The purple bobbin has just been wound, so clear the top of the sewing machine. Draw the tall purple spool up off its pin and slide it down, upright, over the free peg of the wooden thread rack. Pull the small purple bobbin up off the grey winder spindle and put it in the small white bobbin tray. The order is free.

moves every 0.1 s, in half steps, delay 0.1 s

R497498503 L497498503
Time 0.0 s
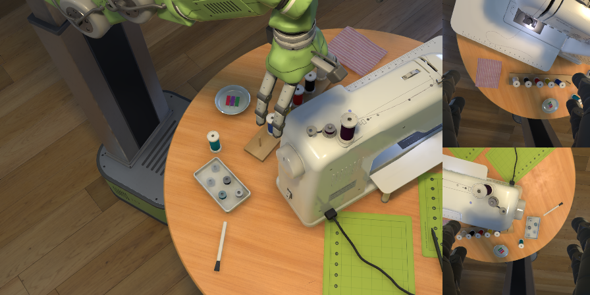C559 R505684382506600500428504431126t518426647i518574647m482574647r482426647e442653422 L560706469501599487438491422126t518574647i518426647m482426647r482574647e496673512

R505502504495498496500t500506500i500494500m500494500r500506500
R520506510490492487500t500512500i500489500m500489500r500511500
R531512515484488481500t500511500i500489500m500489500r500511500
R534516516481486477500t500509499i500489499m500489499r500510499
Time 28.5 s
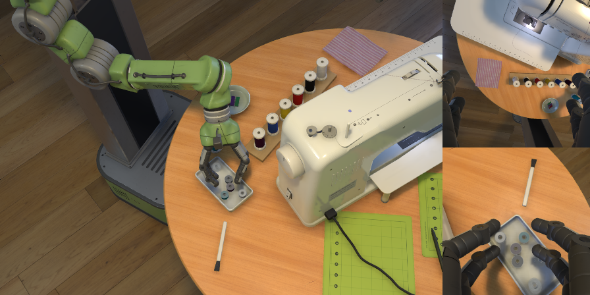C559 R464785399503581441400501495036t519474647i518526647m482527647r482472647e390747460 L560705469501599487438491422126t518574647i518426647m482426647r482574647e496673512

R498460504
R497482501
hold
hold
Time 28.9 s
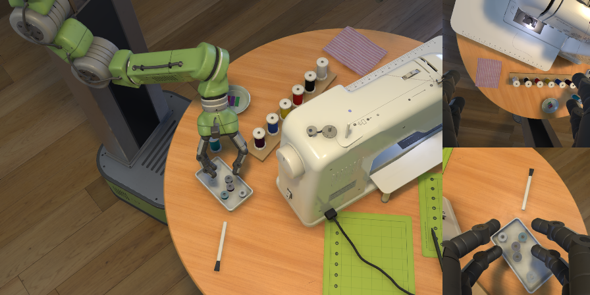C559 R464777400503581441400500495036t519474647i518526647m482526647r482474647e391745460 L560706469501599487438491422126t518574647i518426647m482426647r482574647e496673512

hold
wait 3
R500498500
hold
hold
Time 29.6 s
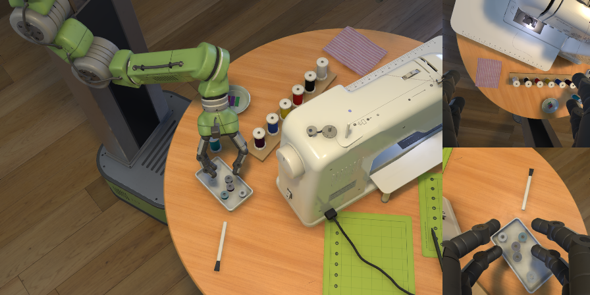C559 R464777400503581441400500496036t519474647i518526647m482526647r482474647e391745460 L560706469501599487438491422126t518574647i518426647m482426647r482574647e496673512

hold
hold
hold
hold
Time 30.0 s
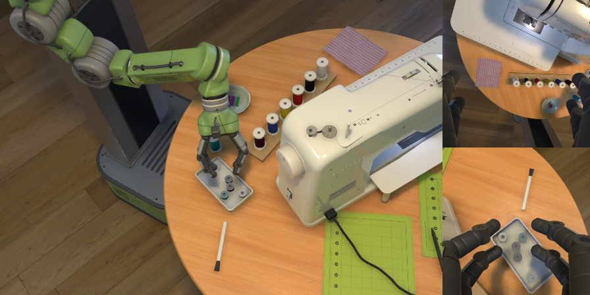C559 R464777400503581441400500496036t519474647i518526647m482526647r482474647e391745460 L560706469501599487438491422126t518574647i518426647m482426647r482574647e496673512

hold
hold
hold
hold
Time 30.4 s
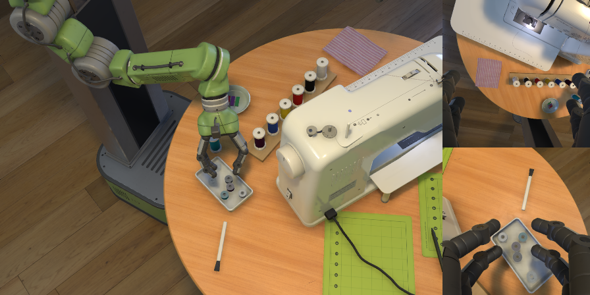C559 R464777400503581441400500496036t519474647i518526647m482526647r482474647e391745460 L560706469501599487438491422126t518574647i518426647m482426647r482574647e496673512

done
